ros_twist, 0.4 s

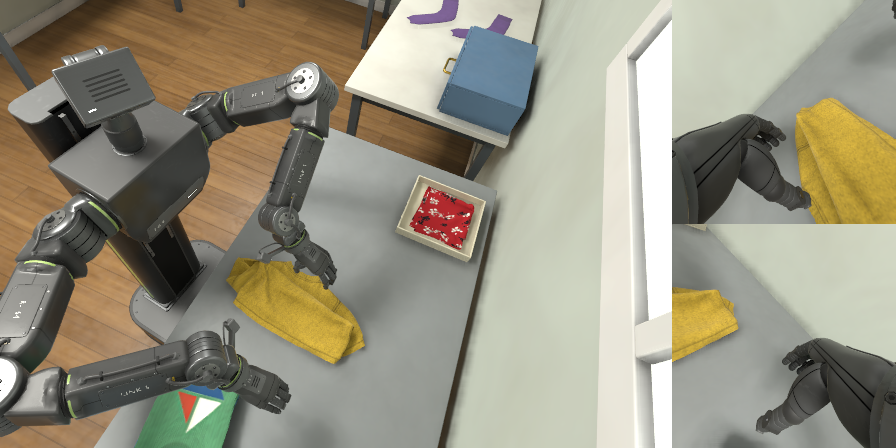R 547 -227 926, 0 0 -100, 98 21 0, 72, tips 13 -3 104, 17 81 106, 3 81 105, -11 82 102, -23 82 89. L 498 38 925, 0 0 -100, -100 -7 0, 70, tips 12 2 104, 18 -81 105, 3 -81 105, -11 -81 102, -24 -81 89. Base. Camera 669 -321 1797, -19 51 -84, 87 49 10

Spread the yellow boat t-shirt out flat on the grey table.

right_twist: {linear: {x: -0.060, y: 0.115, z: -0.067}, angular: {x: 0.00, y: 0.00, z: -0.15}}
right_gripper: {position: 0.079}
right_thumb: {thumb_x: -0.001, thumb_y: -0.008, thumb_z: 0.000}
right_index: {index_x: 0.000, index_y: 0.012, index_z: 0.000}
right_middle: {middle_x: 0.000, middle_y: 0.010, middle_z: 0.000}
right_ring: {ring_x: 0.000, ring_y: 0.007, ring_z: 0.000}
right_little: {little_x: 0.000, little_y: 0.007, little_z: -0.003}
left_twist: {linear: {x: -0.048, y: 0.035, z: -0.066}, angular: {x: 0.01, y: 0.00, z: -0.24}}
left_gripper: {position: 0.078}
left_thumb: {thumb_x: 0.000, thumb_y: 0.008, thumb_z: 0.000}
left_index: {index_x: 0.000, index_y: -0.007, index_z: 0.000}
left_middle: {middle_x: 0.000, middle_y: -0.007, middle_z: 0.000}
left_ring: {ring_x: 0.000, ring_y: -0.007, ring_z: 0.000}
left_little: {little_x: 0.000, little_y: -0.006, little_z: -0.002}
cmd_vel: {linear: {x: 0.000, y: 0.000}, angular: {z: 0.000}}
